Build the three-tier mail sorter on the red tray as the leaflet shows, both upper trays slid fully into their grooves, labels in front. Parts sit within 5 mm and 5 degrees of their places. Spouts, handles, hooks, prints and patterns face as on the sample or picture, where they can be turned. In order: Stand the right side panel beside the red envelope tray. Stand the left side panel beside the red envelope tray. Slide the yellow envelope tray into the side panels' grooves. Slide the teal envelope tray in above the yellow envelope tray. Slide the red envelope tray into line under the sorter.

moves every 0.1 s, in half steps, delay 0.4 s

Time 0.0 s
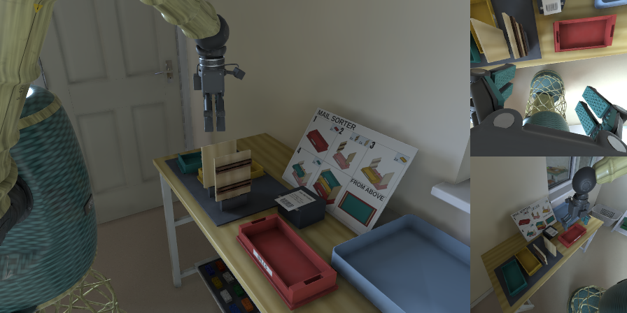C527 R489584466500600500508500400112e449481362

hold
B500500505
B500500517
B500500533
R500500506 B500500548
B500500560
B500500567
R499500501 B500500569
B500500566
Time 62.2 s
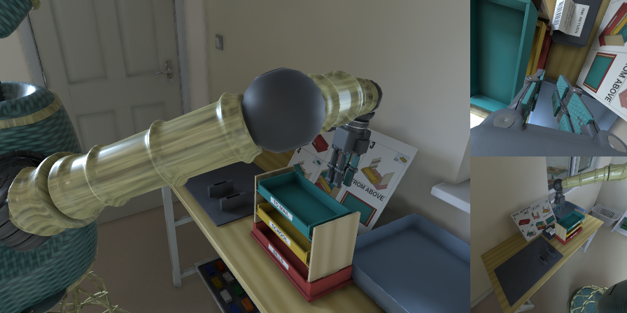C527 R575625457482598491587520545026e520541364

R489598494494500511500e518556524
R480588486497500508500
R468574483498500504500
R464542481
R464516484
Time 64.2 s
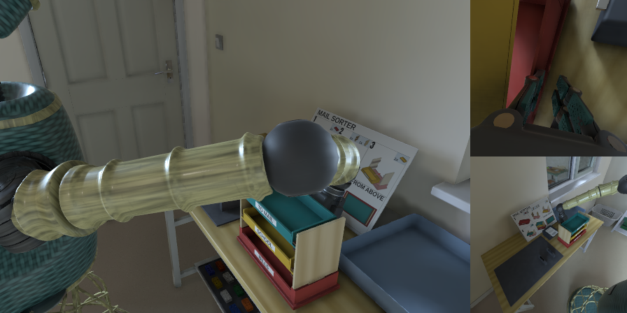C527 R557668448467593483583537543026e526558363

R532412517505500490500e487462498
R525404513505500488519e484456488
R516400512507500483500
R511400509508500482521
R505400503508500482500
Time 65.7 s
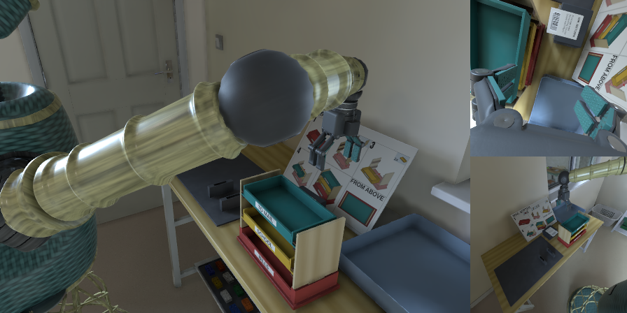C527 R568607454497600498589503546112e512530351

R499500501
hold
hold
hold
R500500503
hold
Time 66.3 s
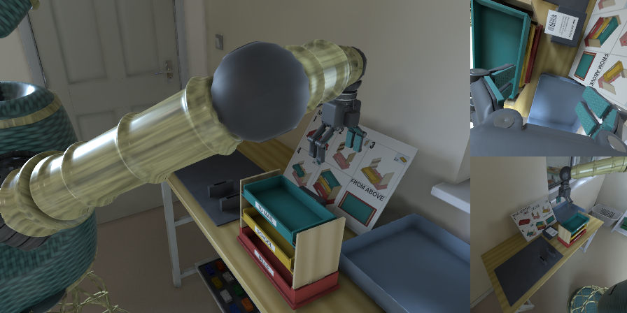C527 R568602453500600500589500546112e510529349

hold
hold
hold
hold
hold
hold
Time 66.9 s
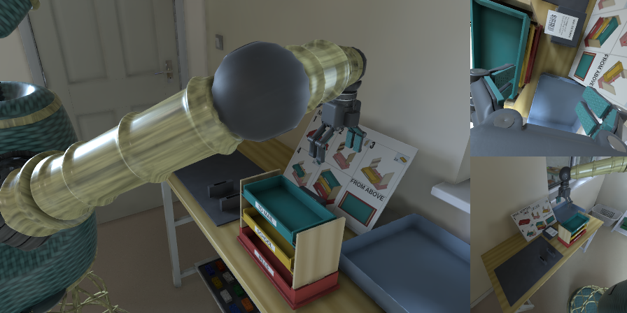C527 R568603454500600500589501546112e510529349

hold
hold
hold
hold
hold
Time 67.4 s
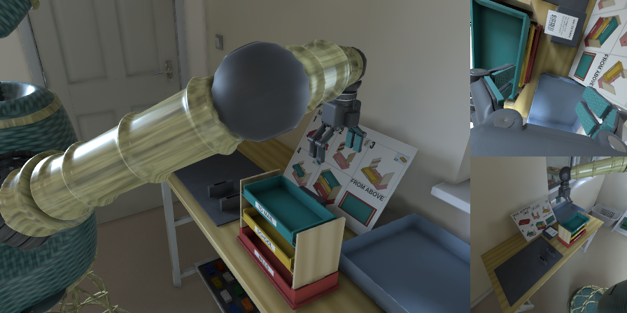C527 R568603454500600500589501546112e510529349

done
